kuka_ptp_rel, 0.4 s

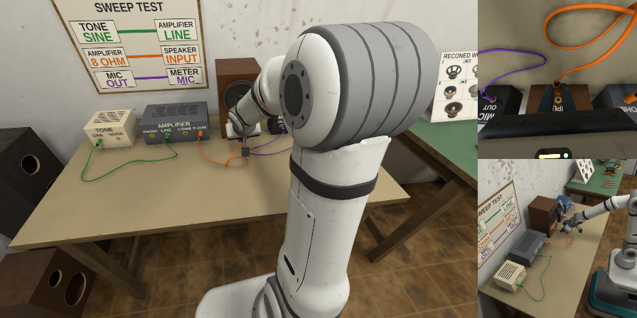R joints -1 7 121 -28 17 30, 592 -19 874, 59 -13 -80, 10 99 -8, 14. Torso joints 294. Base. Camera 5 131 1331, 71 -17 -68, -23 -97 0

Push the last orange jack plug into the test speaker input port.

PTP_REL {A1 0.26, A2 1.42, A3 -2.03, A4 1.44, A5 1.02, A6 -1.20}
GRIP(0.0)
